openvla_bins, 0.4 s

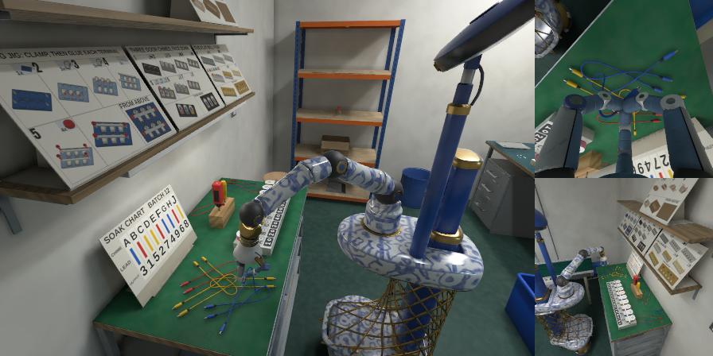R -72 328 945, -10 88 46, -99 -3 -17, 1, tips 0 -9 132, 6 4 129, -7 7 133. Base. Camera 837, 0 -90 -43

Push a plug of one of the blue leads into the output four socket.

128 128 128 128 128 128 0 128 128 128 128 128 128 128 128 128 128 128 128
